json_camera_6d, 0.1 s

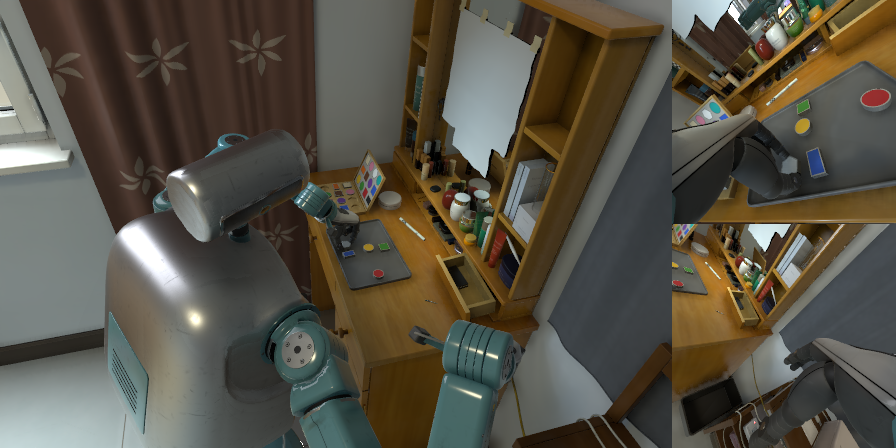R 239 254 716, 0 77 64, 76 -41 50, 96, tips 15 -12 123, 21 106 124, 4 106 125. L 29 54 1281, -1 77 64, -78 40 -49, 13, tips 15 -27 124, 15 -66 125, 6 -44 73. Base. Camera 877, 0 -77 -64
{"right": {"position": [0.239, 0.254, 0.716], "rotation": [-0.648, -0.487, 0.586, 0.762, -0.410, 0.502], "gripper": 0.096, "thumb": [0.015, -0.012, 0.123], "index": [0.021, 0.106, 0.124], "middle": [0.004, 0.106, 0.125]}, "left": {"position": [0.029, 0.054, 1.281], "rotation": [0.630, 0.498, -0.595, -0.777, 0.399, -0.487], "gripper": 0.013, "thumb": [0.015, -0.027, 0.124], "index": [0.015, -0.066, 0.125], "middle": [0.006, -0.044, 0.073]}, "base": [0.000, 0.000, 0.000]}

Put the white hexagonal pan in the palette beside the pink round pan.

{"right": {"position": [0.239, 0.254, 0.716], "rotation": [-0.648, -0.487, 0.586, 0.762, -0.410, 0.502], "gripper": 0.096, "thumb": [0.015, -0.012, 0.123], "index": [0.021, 0.106, 0.124], "middle": [0.004, 0.106, 0.125]}, "left": {"position": [0.029, 0.048, 1.276], "rotation": [0.630, 0.498, -0.595, -0.776, 0.399, -0.488], "gripper": 0.000, "thumb": [0.016, -0.038, 0.121], "index": [0.017, -0.055, 0.122], "middle": [0.006, -0.044, 0.070]}, "base": [0.000, 0.000, 0.000]}
